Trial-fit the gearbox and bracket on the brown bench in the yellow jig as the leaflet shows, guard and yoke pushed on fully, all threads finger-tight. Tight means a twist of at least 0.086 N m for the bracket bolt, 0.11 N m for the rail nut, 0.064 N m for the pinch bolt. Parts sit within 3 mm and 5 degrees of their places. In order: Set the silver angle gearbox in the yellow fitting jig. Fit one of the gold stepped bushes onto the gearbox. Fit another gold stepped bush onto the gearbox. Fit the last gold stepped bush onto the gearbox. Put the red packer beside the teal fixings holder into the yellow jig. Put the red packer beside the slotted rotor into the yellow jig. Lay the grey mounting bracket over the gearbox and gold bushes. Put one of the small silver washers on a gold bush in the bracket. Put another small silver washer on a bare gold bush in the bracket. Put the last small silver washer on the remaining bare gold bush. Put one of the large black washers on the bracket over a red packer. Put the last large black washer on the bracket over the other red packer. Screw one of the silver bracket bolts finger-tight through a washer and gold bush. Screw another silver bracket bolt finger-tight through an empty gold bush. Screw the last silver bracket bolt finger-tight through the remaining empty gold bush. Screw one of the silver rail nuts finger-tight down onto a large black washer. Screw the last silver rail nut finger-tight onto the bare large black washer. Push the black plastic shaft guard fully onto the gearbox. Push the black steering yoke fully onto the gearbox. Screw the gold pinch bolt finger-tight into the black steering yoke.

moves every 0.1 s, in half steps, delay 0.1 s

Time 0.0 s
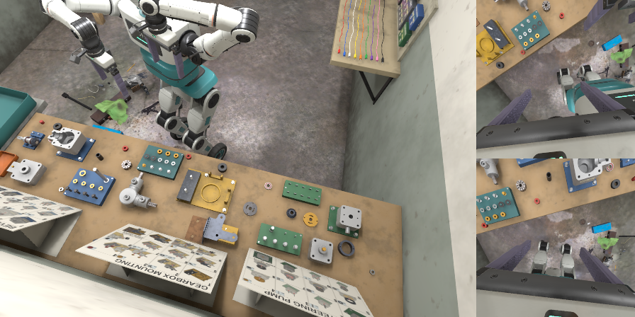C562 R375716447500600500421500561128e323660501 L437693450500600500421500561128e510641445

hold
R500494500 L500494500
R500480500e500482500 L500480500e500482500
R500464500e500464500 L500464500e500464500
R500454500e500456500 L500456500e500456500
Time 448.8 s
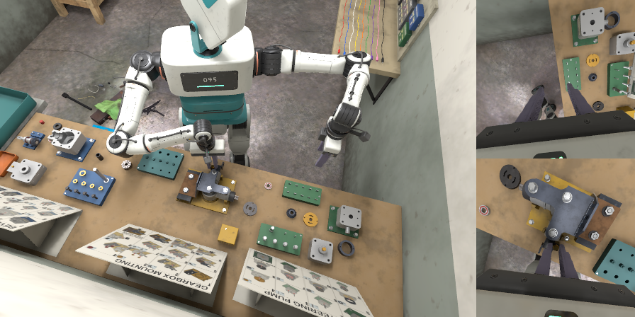C562 R481758374506600498401506488018e403707369 L586724369500600501475501403060e613672437

R500500500492390503500
R500498500492388503500e496476493
R500500500494388502500
R499500498494390502500
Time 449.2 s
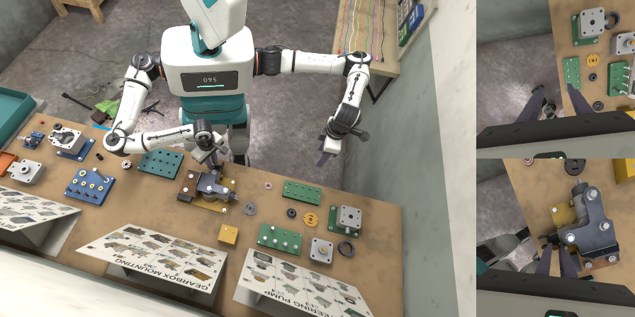C562 R481758375507600498443502418018e403702368 L586724369500600501475501403060e613672437

R500500500492390503500
R500500500492390503500
R500500500492388503500
R500500500492388503500e500478496
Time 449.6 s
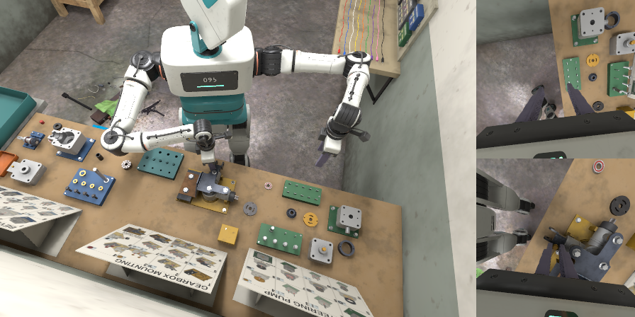C562 R481758375506600498522497403018e402699367 L586724369500600501475501403060e613672437

R500500500494390502500
R500500500494390502500
R500500500492390503500
R500500500492388503500
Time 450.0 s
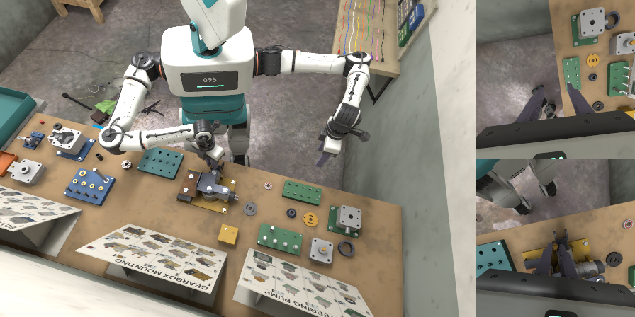C562 R481758375506600498587494451018e402695367 L586724369500600501475501403060e613672437

R500500500494388502500
R500500500494390502500
R500506500494390502500
R500510500494396502500e502488499
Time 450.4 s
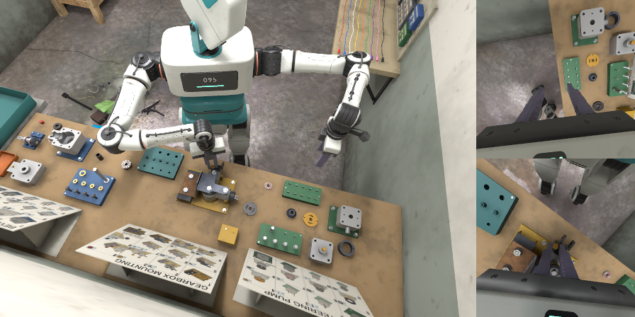C562 R481758375506600498595495532018e402693366 L586724369500600501475501403060e613672437

R500508500496434500500
hold
hold
hold
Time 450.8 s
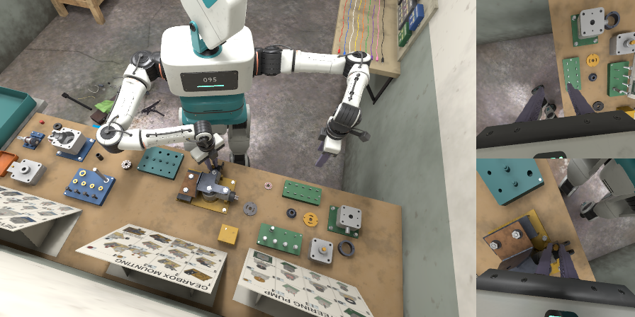C562 R481759375506600498575496566018e402691366 L586724369500600501475501403060e613672437

R500500500500500500482
hold
hold
hold
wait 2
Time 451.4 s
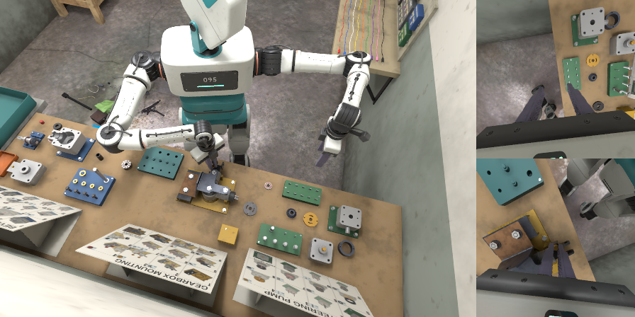C562 R481759375506600498575496566011e402691366 L586724369500600501475501403060e613672437

R500500500502526499500
R500500500504572500500
R500500500506602498500
R500500500506612498500
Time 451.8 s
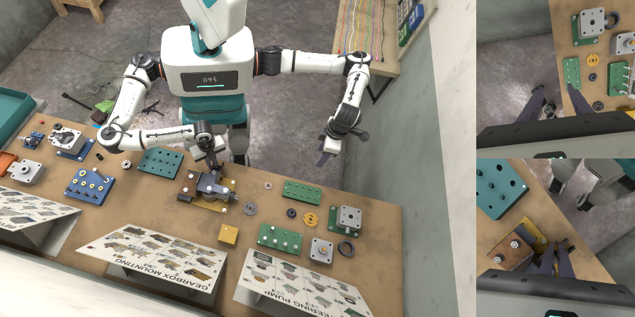C562 R481759375506600498593495536011e402692366 L586724369500600501475501403060e613672437

R500500500506614498500
R502500499506614498500
R502500499508614497500e501510502
R502500499508614497500
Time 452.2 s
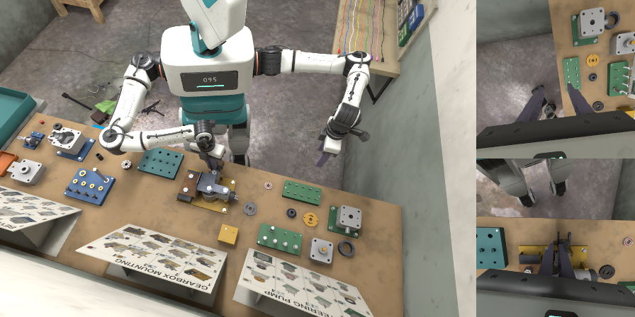C562 R481759375506600498588494454011e402696367 L586724369500600501475501403060e613672437

R502500499506616498500
R498500494506616498500
R501500497505614497500
R501500497505614497500
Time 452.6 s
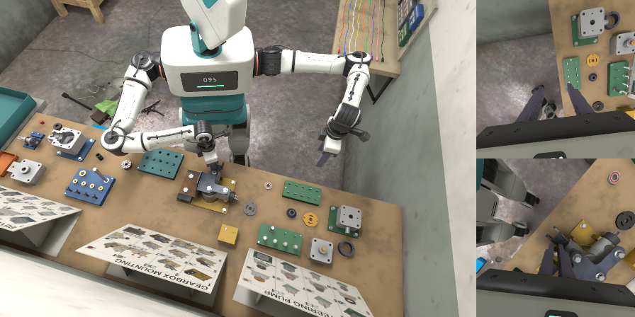C562 R480759375506600499522498403011e402699367 L586724369500600501475501403060e613672437

R502500499506614498500
R502500499508616497500
R501500494506616498500e502514503
R500502496505614497500
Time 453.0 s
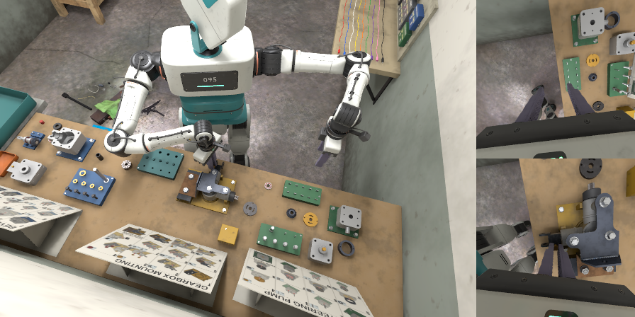C562 R481759375506600498440502420011e403704368 L586724370500600501475500403060e613672437

R501502497505614497500
R501502497508614497500
R501500497508614497500e500514504
R501502497506616498500e496494498
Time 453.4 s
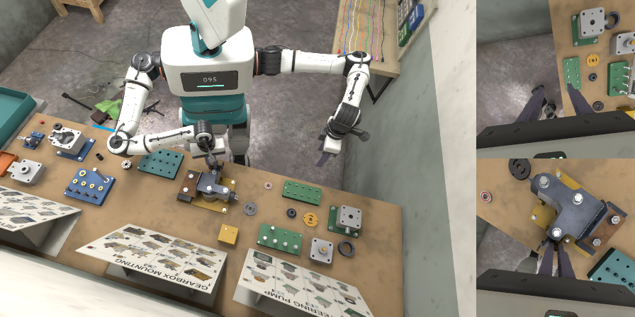C562 R481759375506600499400506493011e403708370 L586724370500600501475501403060e613672437

R501502497503590498500
R501500497502544499500
hold
L500500500
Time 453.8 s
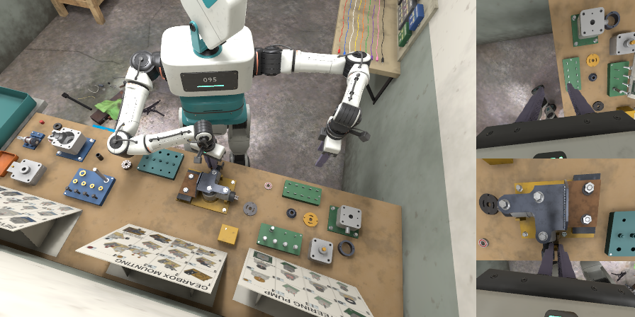C562 R481759375506600498410506542011e404708369 L586724369500600501475501403060e613672437

hold
R501500497499502498510
R501500497499502498505
hold
hold
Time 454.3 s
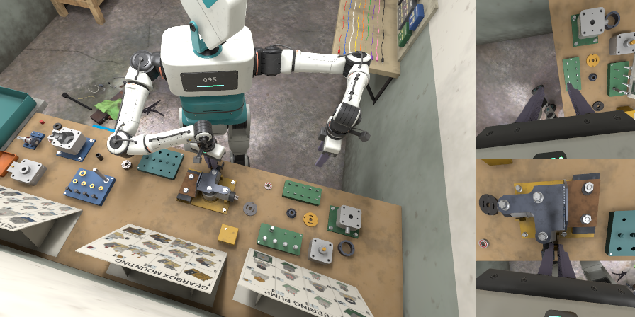C562 R481759375506600498410506543011e403708369 L586724370500600501475501403060e613672437

hold
R500500500500500500500
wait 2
R500488500
R500470500e502478492
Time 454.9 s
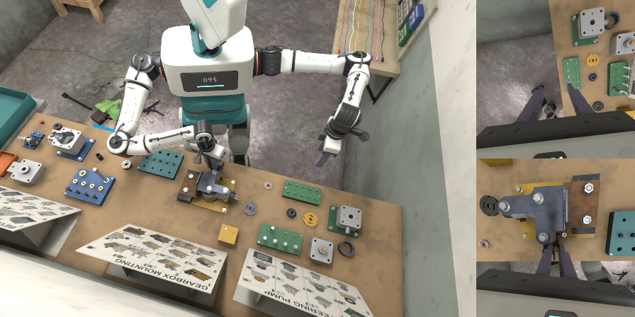C562 R481759374506600498410506543016e403708369 L586724369500600501475501403060e613672437

R498444501e499446484
R498420501e502416480
R493408500e495410484
R481408496503500501540e484416494
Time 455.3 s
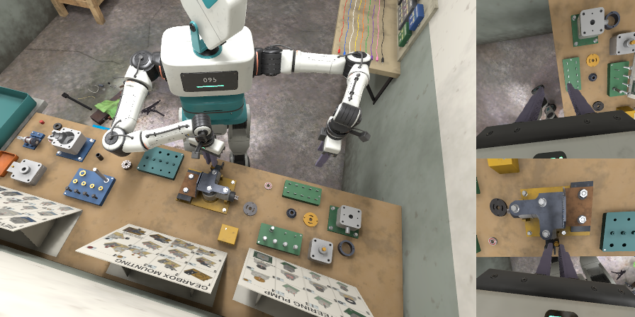C562 R480748374506600498410507543016e403697366 L586724369500600501475501403060e613672437

R455430488501500502540e454428506
R426456480501500502540e425446519 Le499494503
R407476476501500502540e409472532
R399486474501500502540
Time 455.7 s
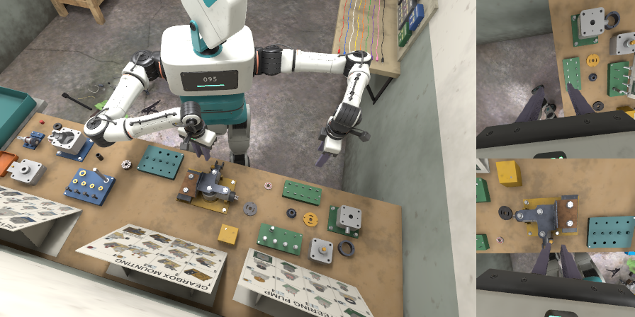C562 R471733372506600498410506543037e394681368 L586724370500600501475501403060e613671438

R395488472501500502533
R393492473502500503500
R391492474
R394492475500500504500
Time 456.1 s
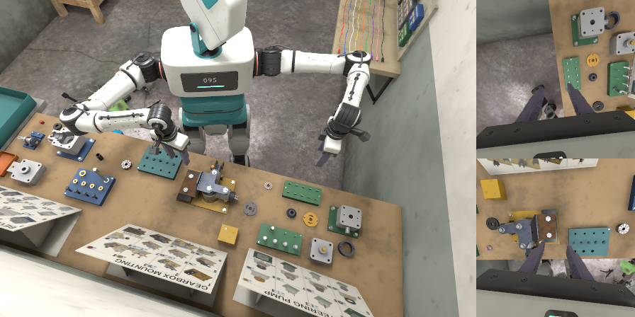C562 R448730366505600499410505543061e373681378 L586724370500600501475501403060e613671438

R393490473
R395490472500500504500
R395490472e450492563
R395492472
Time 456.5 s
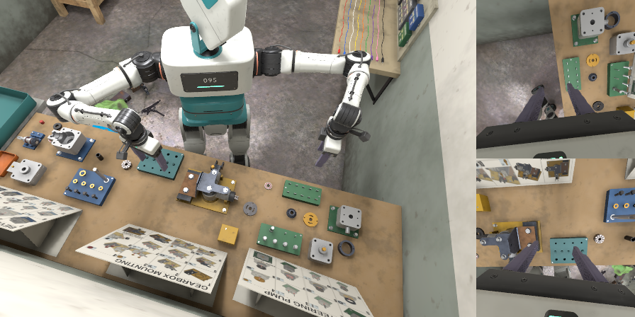C562 R425728360503600499410503543089e358682392 L586724370500600501475500403060e613671438

R393490473499500503500
R394492475500500504500
R401492475
R414492476500500504500
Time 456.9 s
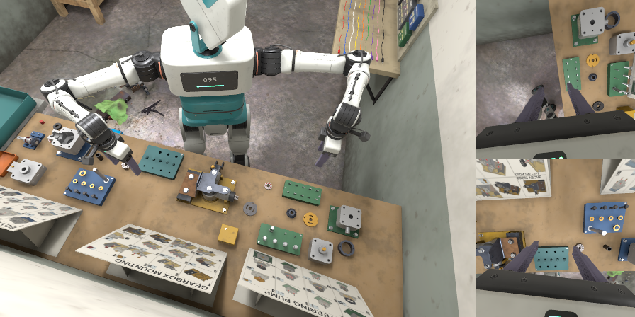C562 R402726355502600500410502543089e349681405 L586724370500600501475501403060e613671438

R437494483
R462496489
R482498495
hold
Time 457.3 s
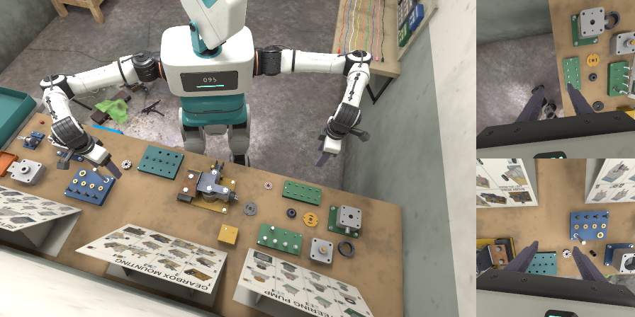C562 R387724351501600500410500543089e347681410 L586724370500600501475501403060e613671438

hold
hold
hold
R500500500
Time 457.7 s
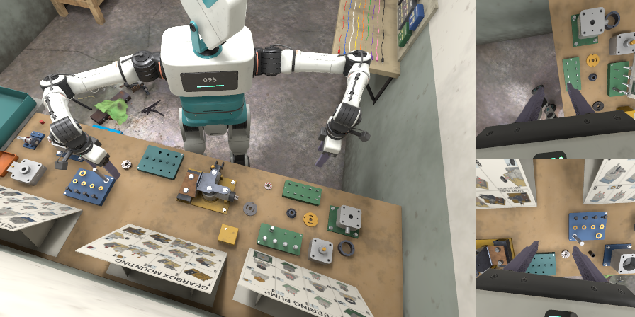C562 R387724351500600500410500543089e347681410 L586724370500600501475501403060e613671438

hold
hold
hold
hold
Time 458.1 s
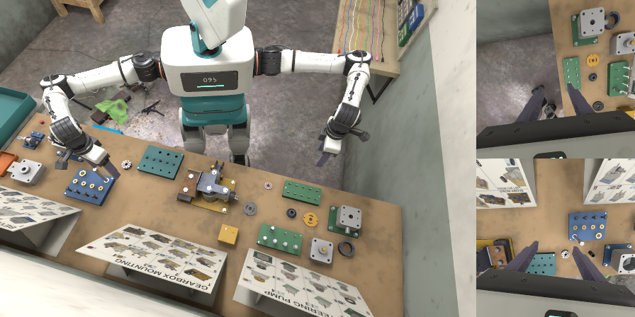C562 R387724351500600500410500543089e347681410 L586724369500600501475501403060e613671438

done
